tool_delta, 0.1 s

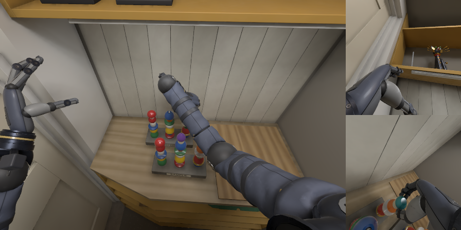R 74 539 526, 2 100 -2, 91 -1 42, 31, tips 15 22 124, 24 69 126, 6 67 125, -10 43 56, -22 42 51. L -293 233 328, 49 3 87, 48 82 -30, 96, tips 15 12 123, 21 -106 124, 4 -106 125, -13 -107 122, -28 -104 102. Camera 787, 0 73 68, 100 0 0

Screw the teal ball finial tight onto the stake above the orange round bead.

R501501502500501486486t500501500m500500500r500499501l501499501 L499500501500500500500
